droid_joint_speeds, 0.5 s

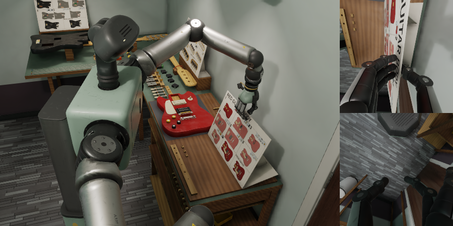R joints 71 74 -91 134 -79 -18 93, 329 -323 152, 0 0 -100, 57 82 0, 34, tips 0 -27 145, 23 102 129, 0 25 147, -23 102 130. L joints 119 42 -133 82 -70 24 -34, 596 380 292, 0 0 -100, 94 35 0, 2, tips 0 12 145, 23 -8 146, 0 -8 146, -23 -7 146. Torso joints 865. Base. Camera 286 -788 1122, -4 81 -59, 100 6 2

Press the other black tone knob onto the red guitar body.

[0.00, 0.00, 0.00, 0.01, -0.01, 0.00, 0.01, 0.73, 0.000, 0.000, 0.000, 0.000, 0.000, 0.000, 0.000, 0.000, 0.000, 0.000, 0.000, 0.000, -0.25, -0.26, -0.04, -0.62, 0.05, 0.20, -0.28, 0.73, 0.000, 0.042, 0.001, 0.000, -0.033, 0.003, 0.000, -0.034, 0.003, 0.000, -0.035, 0.003, -0.002, 0.000, 0.000, 0.000]
